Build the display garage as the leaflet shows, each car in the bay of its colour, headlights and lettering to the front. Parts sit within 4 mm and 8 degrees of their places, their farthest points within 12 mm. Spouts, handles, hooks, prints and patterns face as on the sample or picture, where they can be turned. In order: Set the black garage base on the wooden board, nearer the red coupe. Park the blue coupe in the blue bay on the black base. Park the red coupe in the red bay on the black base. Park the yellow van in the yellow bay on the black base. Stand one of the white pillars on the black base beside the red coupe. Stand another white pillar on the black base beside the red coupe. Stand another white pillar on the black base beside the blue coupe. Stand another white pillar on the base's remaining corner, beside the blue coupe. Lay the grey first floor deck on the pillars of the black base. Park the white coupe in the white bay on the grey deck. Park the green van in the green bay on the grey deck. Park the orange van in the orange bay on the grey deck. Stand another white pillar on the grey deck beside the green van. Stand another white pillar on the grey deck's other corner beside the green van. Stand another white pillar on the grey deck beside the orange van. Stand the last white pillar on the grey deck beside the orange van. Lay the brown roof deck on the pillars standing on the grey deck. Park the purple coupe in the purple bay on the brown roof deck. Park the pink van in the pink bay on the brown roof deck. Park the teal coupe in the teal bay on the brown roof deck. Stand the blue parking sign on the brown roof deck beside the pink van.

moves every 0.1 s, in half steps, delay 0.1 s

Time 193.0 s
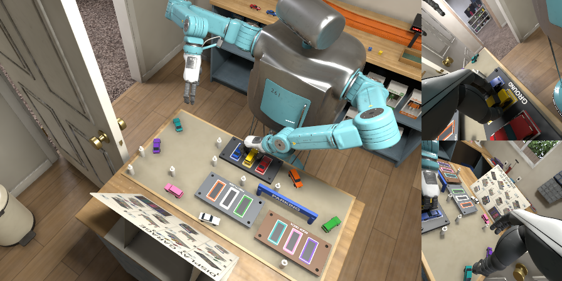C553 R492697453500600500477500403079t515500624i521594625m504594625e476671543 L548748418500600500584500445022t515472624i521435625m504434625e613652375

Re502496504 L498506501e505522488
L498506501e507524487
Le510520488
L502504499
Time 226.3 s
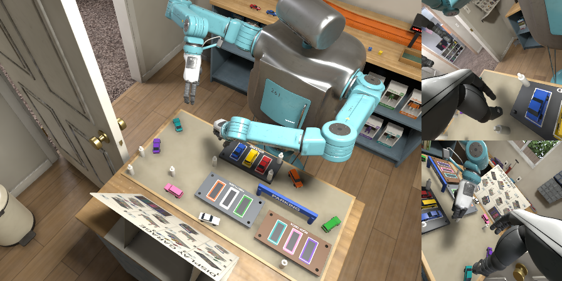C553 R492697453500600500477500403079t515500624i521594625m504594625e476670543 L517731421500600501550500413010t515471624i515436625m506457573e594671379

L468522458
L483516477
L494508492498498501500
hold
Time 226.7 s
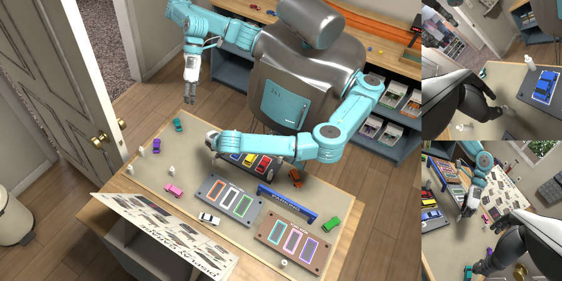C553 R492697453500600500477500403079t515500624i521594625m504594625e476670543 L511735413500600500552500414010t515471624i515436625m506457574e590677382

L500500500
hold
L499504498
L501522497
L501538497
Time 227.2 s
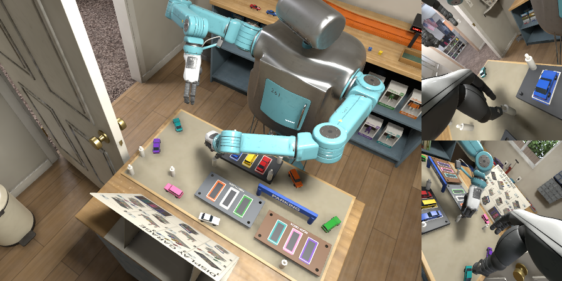C553 R492697453500600500477500403079t515500624i521594625m504594625e476670543 L511736413500600500552500415010t515471624i515436625m506457574e590678381

L501540497
L500530500
L500516500
hold
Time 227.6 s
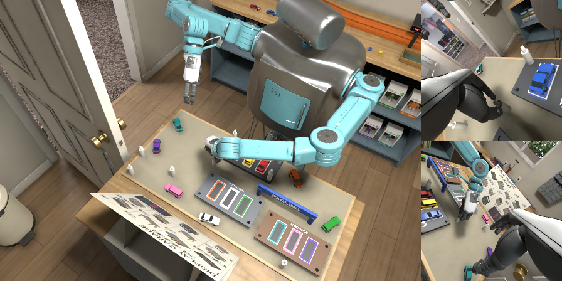C553 R492697453500600500477500403079t515500624i521594625m504594625e476670543 L511743412500600500552500415010t515471624i515436625m506457574e590682381

hold
hold
Lt500495500i500504500
hold
Lt500495500i500505500
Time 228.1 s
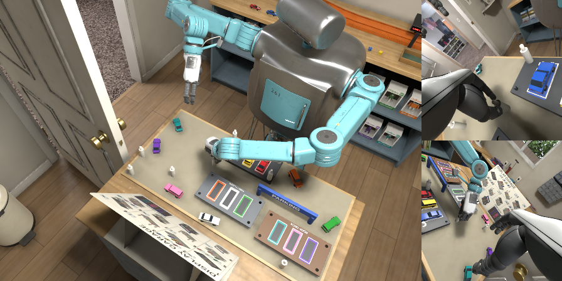C553 R492697453500600500477500403079t515500624i521594625m504594625e476670543 L511743412500600500552500415007t515469625i515437625m506457574e590682381

Lt500495500i500505500
Lt500499500i500501500
Lt501495498i501504498m500500499
L500500500i501504498m500500497
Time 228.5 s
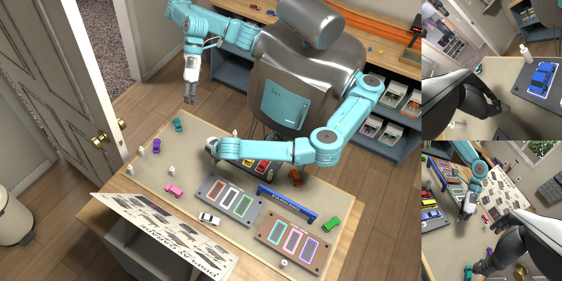C553 R492697453500600500477500403079t515500624i521594625m504594625e476670543 L511743412500600500552500415003t515466625i515440626m506456574e590682381

L500496500t501493498i501506498
L500492500m500500497
L500486500m500500497
L500486500t500496499m500500497
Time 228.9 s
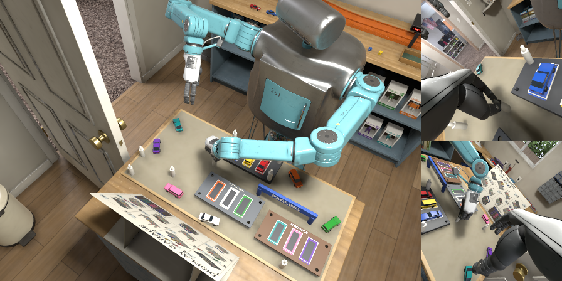C553 R492697453500600500477500403079t515500624i521594625m504594625e476670543 L511742412500600500552500415000t515463624i516443625m506456571e590681381

Lm500500497
Lm500500497
L500498500
hold
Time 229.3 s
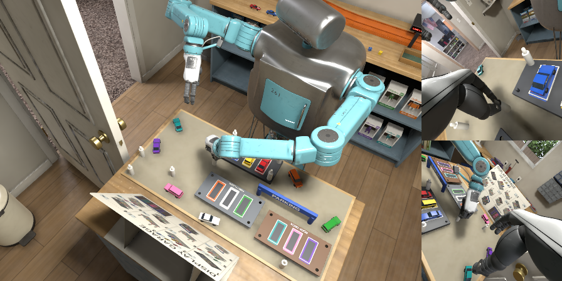C553 R492697453500600500477500403079t515500624i521594625m504594625e476670543 L511740412500600500552500415000t515463624i516443625m506456567e590681381

hold
hold
L509492509502502499500e505488497
L517482518503504501500
L530468534504508503500
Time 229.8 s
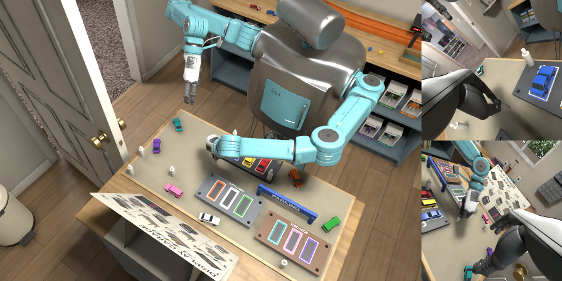C553 R492697453500600500477500403079t515500624i521594625m504594625e476670543 L512740413500600500552500414000t515463624i516443625m506456566e590680381

L540460545504510503500
L534464538503510501500
L524480528503506501500
L512498514e505492497
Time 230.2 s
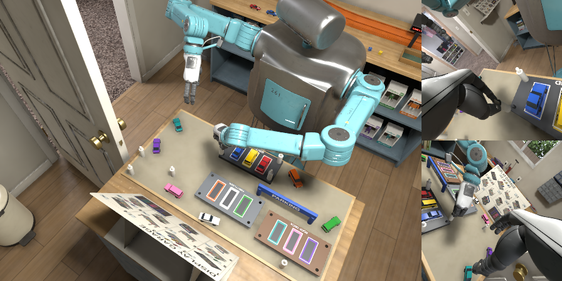C553 R492697453500600500477500403079t515500624i521594625m504594625e476670543 L518732421498600502546503411000t515463624i516443625m506456566e595675378

L505508504502502499500
L500508500
hold
hold
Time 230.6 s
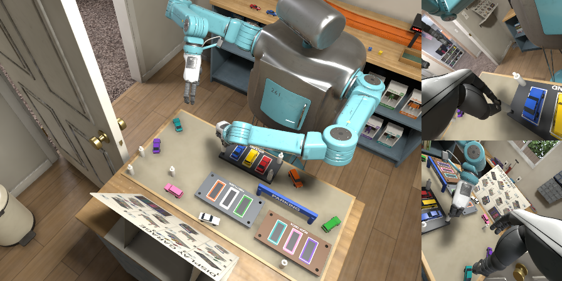C553 R492697453500600500477500403079t515500624i521594625m504594625e476670543 L520733422499600503545503411000t515463624i516443625m506456566e596675378

hold
L500510500497500499500
L499518498
L499518498
L499512498
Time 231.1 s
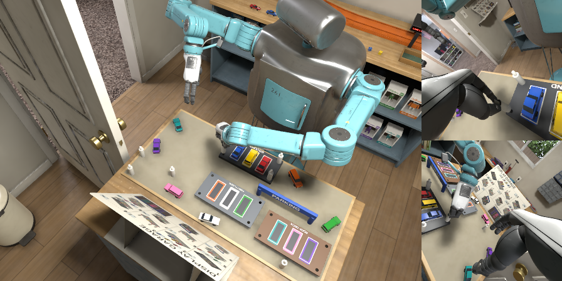C553 R492697453500600500477500403079t515500624i521594625m504594625e476670543 L520735422499600502545502411000t515463624i516443625m506456566e595675378

L500510500
L500510500
L500512500
L500516500
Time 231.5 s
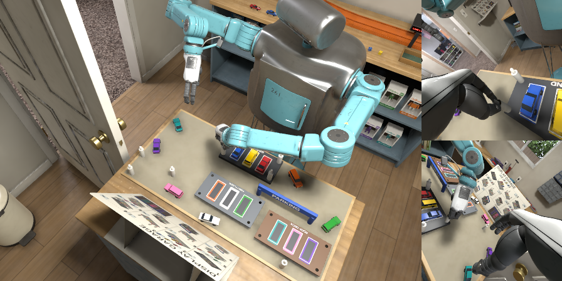C553 R492697453500600500477500403079t515500624i521594625m504594625e476670543 L520737422499600502545502411000t515463624i516443625m506456566e595677378

L500522500
L500524500499500498500
L500524500
L500526500
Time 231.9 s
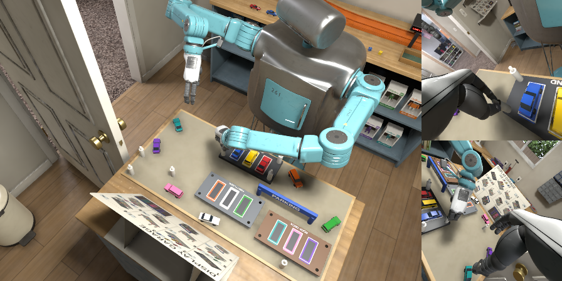C553 R492697453500600500477500403079t515500624i521594625m504594625e476670543 L520739422499600502545502411000t515463624i516443624m506456566e594678378

L500528500
L502526499
L502516499499500498500
L504508498e502494499
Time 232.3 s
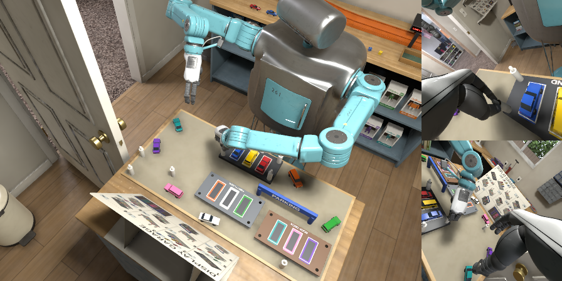C553 R492697453500600500477500403079t515500624i521594625m504594625e476670543 L519739423499600502545502411000t515464624i516444624m506456566e594678378

L502506499
L502506499
hold
hold
Lt500497500i500502500
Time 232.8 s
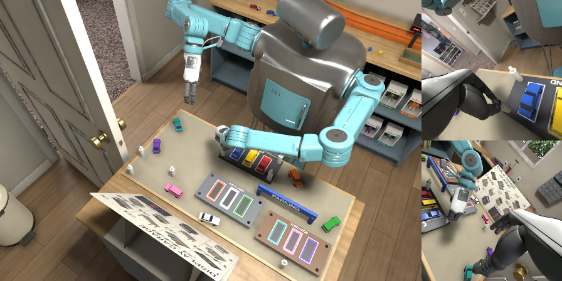C553 R492697453500600500477500403079t515500624i521594625m504594625e476670543 L520739422499600502545502411000t515463624i516443625m506456566e594677378

L499504498t500499500i500501500
Lt500501500i500499500
Lt500502500i500499500
Lt500502500i500498500
L502504499t500503500i500497500
Lt500505500i500495500
Lt500505500i499495500
Lt500505500
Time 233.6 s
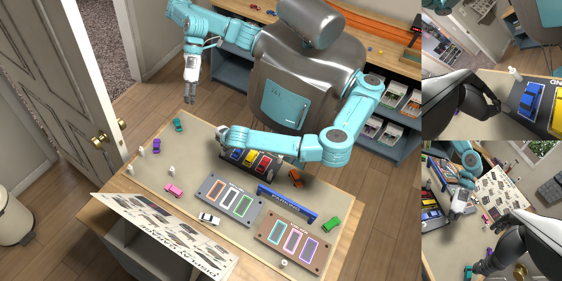C553 R492697453500600500477500403079t515500624i521594625m504594625e476670543 L520739422499600501545502411003t515465624i516440624m506456566e594677378

L500496500i500501500
L500486500i500501500m500500502
L500478500t501501501i500499501m500499503
L500476500m500499504
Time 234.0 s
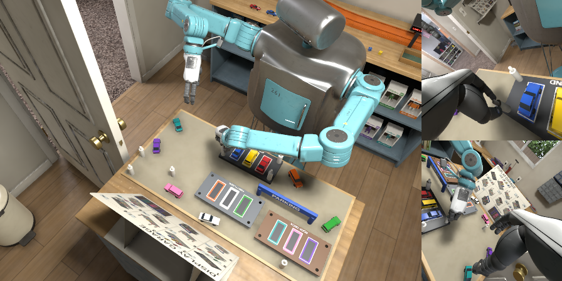C553 R492697453500600500477500403079t515500624i521594625m504594625e476670543 L520738422499600501545502411008t514470624i516438624m506456566e595677378

L500482500i499498501m500499504
L500490500497500499500m500500502
Lm500500502
L498500501497500499500m500500502
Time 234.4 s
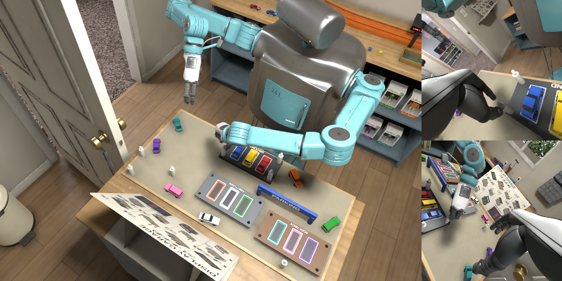C553 R492697453500600500477500403079t515500624i521594625m504594625e476670543 L520734422499600501545501411011t515471625i515435626m506455571e595675378

hold
Lm500500502
hold
Lt500501500i500498500
Lt500511502i500485500m499500507
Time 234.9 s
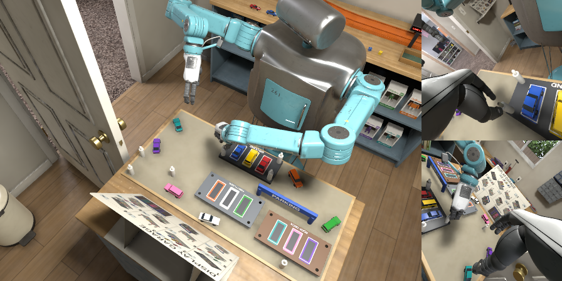C553 R492697453500600500477500403079t515500624i521594625m504594625e476670543 L520734422500600500545500411011t515471625i515435626m507456573e594674379

Lt497533500i499464496m498486526
Lt500551491i503447487m496448540
Lt500551482i502452482m497424528
Li503471485m499429506
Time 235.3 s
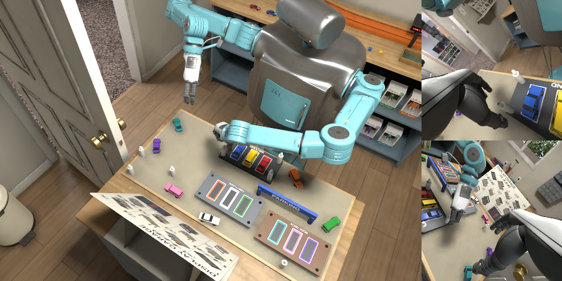C553 R492697453500600500477500403079t515500624i521594625m504594625e476670543 L520734422500600500545500411087t514511623i516391619m503427611e594674379

Lt500517488i505487491m501459492
Lt501507494
Lt501503497
hold
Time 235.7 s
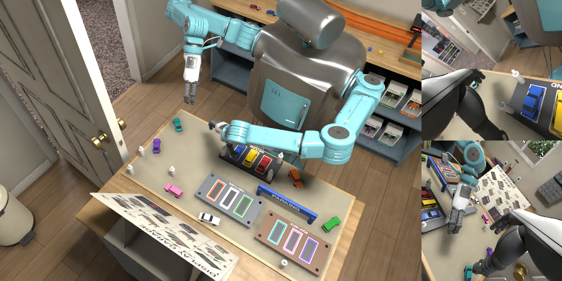C553 R492697453500600500477500403079t515500624i521594625m504594625e476670543 L520734422500600500545500411096t515535608i521371607m504371609e594674379

Le503518496
Le503536494
Le503544494
Le503540496
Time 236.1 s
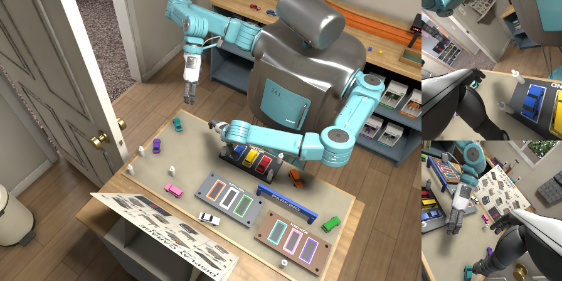C553 R492697453500600500477500403079t515500624i521594625m504594625e476670543 L520734422500600500545500411096t515536607i521370607m504370608e595678378

hold
hold
hold
L502500495500492500500t500499501i500501501m500501501
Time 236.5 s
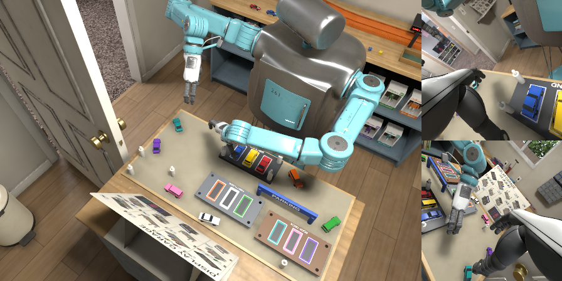C553 R492697453500600500477500403079t515500624i521594625m504594625e476670543 L520734422500600500545500411096t515536607i521370607m504370608e595683377

L501500486500482500500t500493506i500506506m500506506
L503500471500466500500t500488510i500512510m500512510
L503500460500450500500t500488508i500512509m500512509
L504500452500438500500t500497503i500501500m500500499
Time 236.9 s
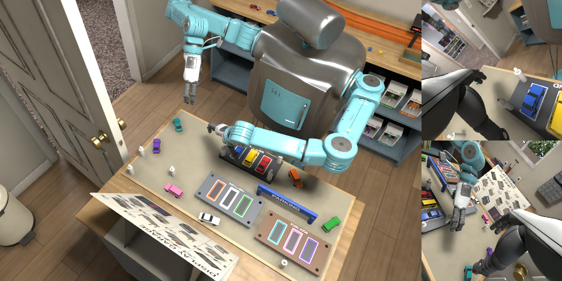C553 R492697453500600500477500403079t515500624i521594625m504594625e476670543 L520734419500600500557500418096t515531612i521376612m504375614e598682375

L504500448500434500500t500500499i500500499m500499498e544458481
L505500445500432500500t500503498i500502502m500502502e536452487
L505500445500430500500t500501499i500502502m500504503e530450493
L506500447501430502500i500503502m500504503e526450497
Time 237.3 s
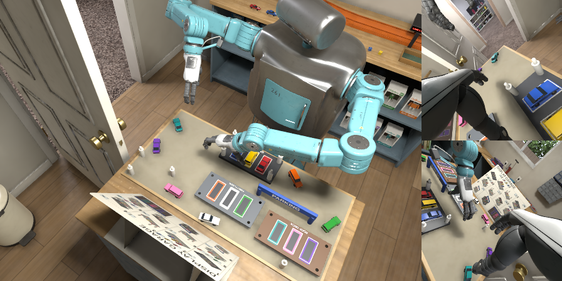C553 R492697453500600500477500403079t515500624i521594625m504594625e476670543 L521735408500600499588499452096t515527614i521380615m504379616e607674371

L506498447501430502500t500498501i500502501e519458501
L506498447502428499500t500496502
L503500446500428500500t500498500
L503502446500430500500t500497501i500502501m500501501
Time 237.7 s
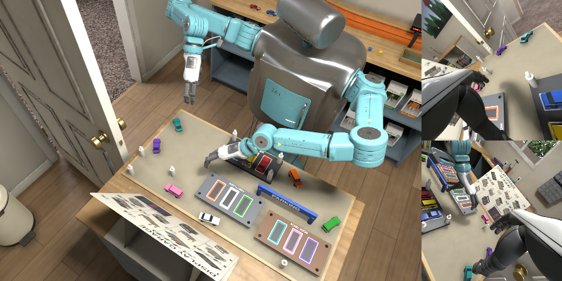C553 R492697453500600500477500403079t515500624i521594625m504594625e476670543 L522734397500600500600500501096t515525616i521384617m504383618e611665371

L503500446500430500500t500499501i500498499m500499500
L503502446500430500500t500498501i500501500m500501500e484492508
L504510448500430500500t500501500i500499500m501500500
L505526450500434500500t500499500m500501500
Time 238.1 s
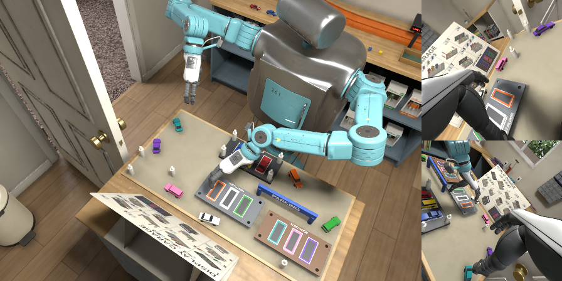C553 R492697453500600500477500403079t515500624i521594625m504594625e476670543 L523735386500600500587500550096t515522617i521383617m504383619e609665372

L503540455500442500500t500497502i500501501m500501501
L503538467498458501500t500501500i500501500m500499500
L503528480497474499500m500499500
L501514493499488498500i500499500
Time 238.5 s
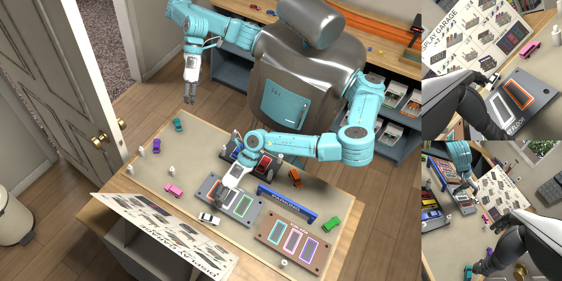C553 R492697453500600500477500403079t515500624i521594625m504594625e476670543 L523741376500600500559500580096t515521618i521384618m504384619e604669374

L501504497500496500500
L500500500
hold
hold
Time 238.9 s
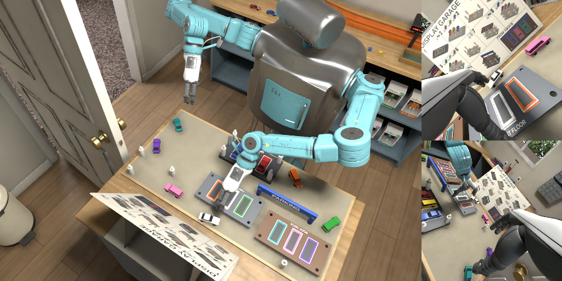C553 R492697453500600500477500403079t515500624i521594625m504594625e476670543 L524743375500600500555500584096t516523617i521383618m504383619e603670374

L500522500e492508502
L500542500e494516501
L500546500
L500538500500502500500
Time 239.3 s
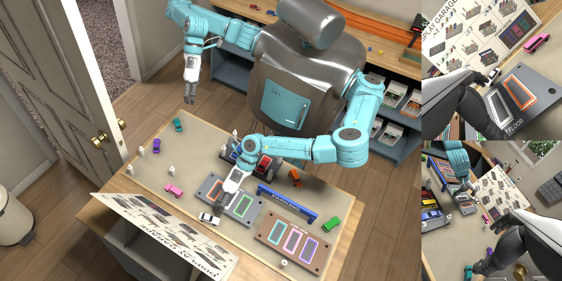C553 R492697453500600500477500403079t515500624i521594625m504594625e476670543 L524747375500600500555500584096t516523617i521383618m504383619e602672374

L500530500
L500522500
L500512500
hold
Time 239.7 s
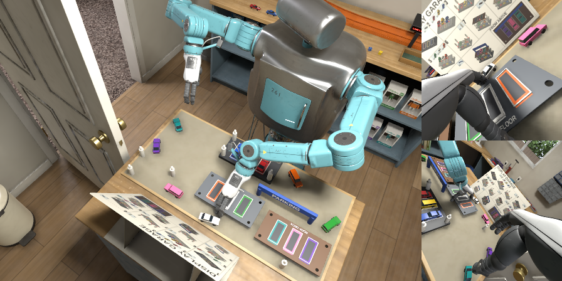C553 R492697453500600500477500403079t515500624i521594625m504594625e476670543 L523754375500600500556500583096t516523617i521383618m504383619e601676374

hold
Lt500498501i500504502m500503502
Lt500495503i500506504m500505503
Li500504502m500505503
Li500500499m500505503
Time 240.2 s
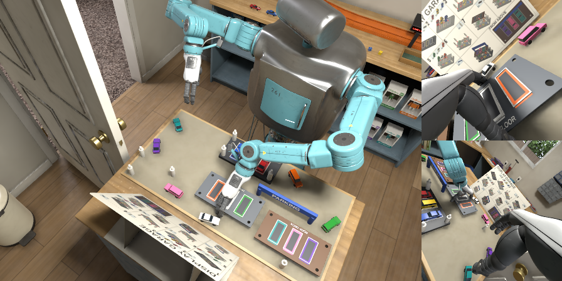C553 R492697453500600500477500403079t515500624i521594625m504594625e476670543 L523754375500600500556500583096t515521618i521386620m504387621e601676374

Lt500500499i500505502m500500499
Lt500496501i500507503m500500499
Lt500493502i500510504m500502499
Lt500491503
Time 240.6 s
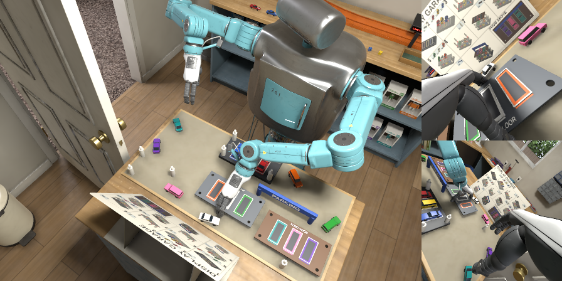C553 R492697453500600500477500403079t515500624i521594625m504594625e476670543 L523754375500600500556500583096t515519619i521388621m504389621e601676374

Lt500491503i500509504m500503502
Lm500502501
Lt500494502i499510504
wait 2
L500492500
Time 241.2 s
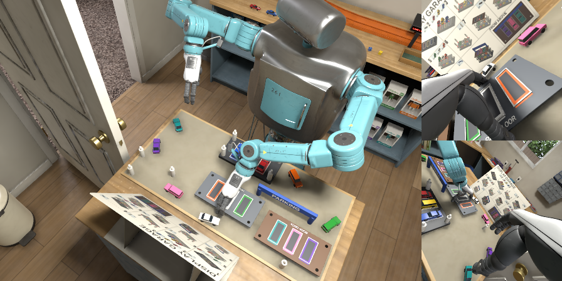C553 R492697453500600500477500403079t515500624i521594625m504594625e476670543 L524754375500600499556501583096t515517620i521387621m504391622e601676374

L500478500
L500452500
L504428507e512454501
L513414525e517440502
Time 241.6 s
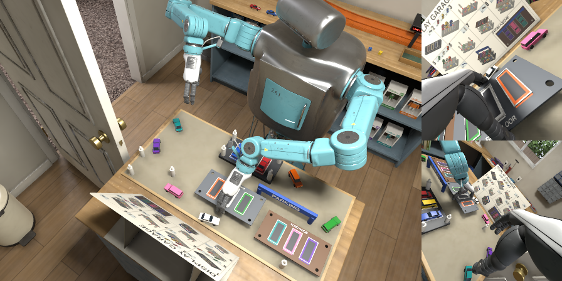C553 R492697453500600500477500403079t515500624i521594625m504594625e476670543 L524748375500600500556500583096t516516620i521387621m504391622e602673374

L524416544e516442505
L534432568e514450506
L545454587e507460510
L549476596e496468514
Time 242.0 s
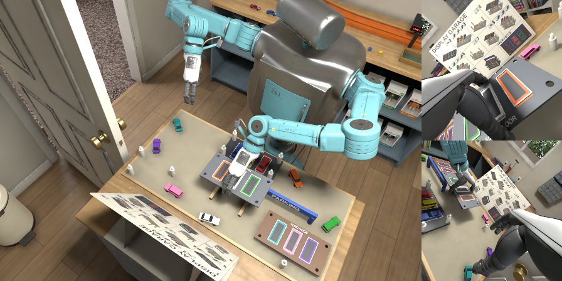C553 R492697453500600500477500403079t515500624i521594625m504594625e476671543 L529732386500600500556500583096t516516620i521387621m504391622e605662375

L550490598
L551500600502498499500
L549502596
L542512582t499496501m500502501e462494527
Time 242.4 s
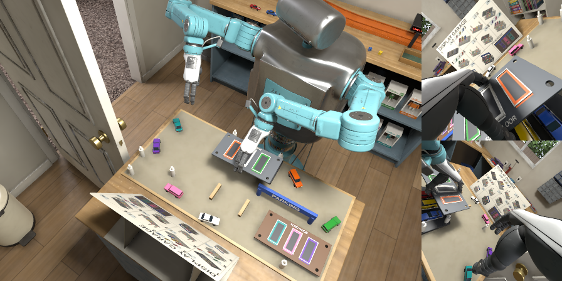C553 R492697453500600500477500403079t515500624i521594625m504594625e476670543 L540730407499600500555500583096t516516620i521387621m504391622e603657378

L534524563
L520528537
L509524518
L503514505
